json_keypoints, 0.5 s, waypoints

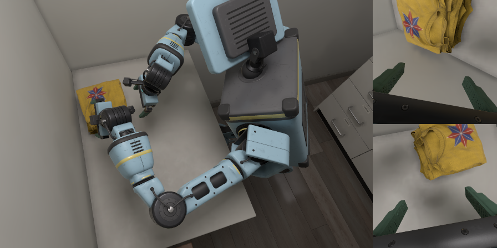R 517 101 204, 40 -1 -92, 44 -88 20, 110. L 645 221 214, 60 -25 -76, -32 79 -51, 110. Base. Camera 297 585 1053, 2 -45 -89, -98 -21 8
{"right": {"points": [469.2, 102.5, 313.7, 488.4, 158.1, 190.7, 545.3, 44.3, 216.5]}, "left": {"points": [573.7, 250.8, 305.3, 624.2, 272.3, 180.4, 666.2, 169.0, 247.3]}, "base": [0.0, 0.0, 0.000]}

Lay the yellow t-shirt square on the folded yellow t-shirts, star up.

{"right": {"points": [456.8, 50.8, 351.9, 465.6, 107.8, 228.2, 524.6, -6.1, 248.1]}, "left": {"points": [568.6, 228.1, 367.6, 612.0, 255.8, 241.2, 658.0, 149.7, 300.6]}, "base": [-0.1, -0.2, 0.000]}
